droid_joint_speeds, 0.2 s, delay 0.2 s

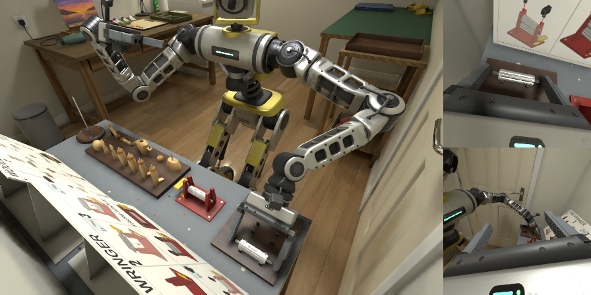R joints 50 23 -3 111 -62 87 -44, 360 -86 377, -16 98 -7, 91 17 37, 110. L joints 47 75 -62 105 -135 43 47, 531 391 30, 71 2 -71, 3 -100 1, 110. Torso joints 280. Camera 779 510 558, -60 -49 -64, -61 79 -3

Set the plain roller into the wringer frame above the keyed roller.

[0.00, 0.00, 0.00, 0.00, 0.00, 0.00, 0.00, 0.00, 0.00, 0.00, 0.00, 0.00, 0.00, 0.00, 0.01, 0.28, 0.000]
